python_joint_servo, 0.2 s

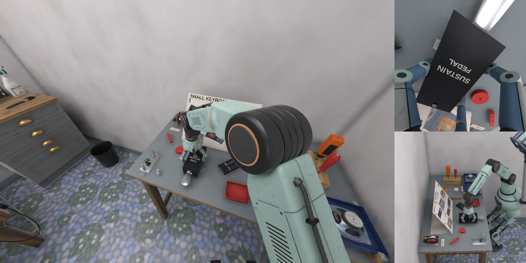R joints -25 32 83 -5 56 -44, 496 236 47, -1 0 -100, 33 94 0, 84, tips 0 -61 146, 37 25 146, -36 25 146. Torso joints 211. Base. Camera 60 210 617, 75 0 -66, 0 -100 0
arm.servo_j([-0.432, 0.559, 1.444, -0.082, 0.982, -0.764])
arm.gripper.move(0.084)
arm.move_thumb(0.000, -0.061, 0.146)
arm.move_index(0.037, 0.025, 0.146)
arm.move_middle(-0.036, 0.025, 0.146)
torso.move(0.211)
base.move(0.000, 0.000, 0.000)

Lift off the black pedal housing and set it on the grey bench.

arm.servo_j([-0.436, 0.512, 1.417, -0.080, 1.056, -0.767])
arm.gripper.move(0.069)
arm.move_thumb(0.000, -0.041, 0.146)
arm.move_index(0.030, 0.010, 0.144)
arm.move_middle(-0.029, 0.010, 0.144)
